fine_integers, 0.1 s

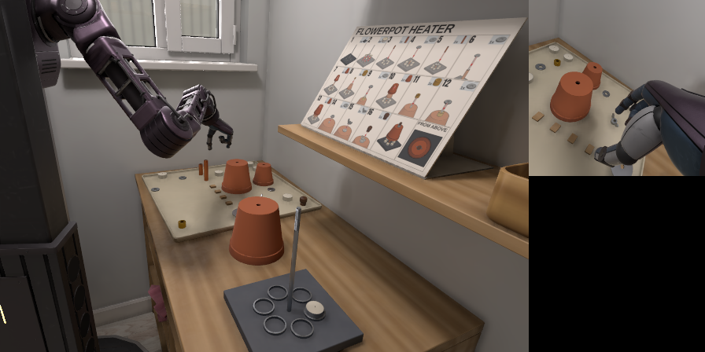R 298 -457 1006, 21 11 -97, 40 -92 -2, 34, tips 13 7 104, 13 72 105, 5 37 62, -8 34 55, -18 33 50. Base. Camera -763 -464 1319, 92 -13 -37, -12 -99 5
29830,-45733,100597,-29914,-6253,-3578,3425,1259,725,10444,1282,7150,10504,522,3671,6211,-794,3372,5500,-1808,3311,4959,0,0,0

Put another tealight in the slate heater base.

33498,-42277,99088,-29613,-6326,-4423,3455,1269,696,10445,1285,7168,10504,523,3672,6220,-793,3372,5506,-1792,3313,4932,-4,-8,-3
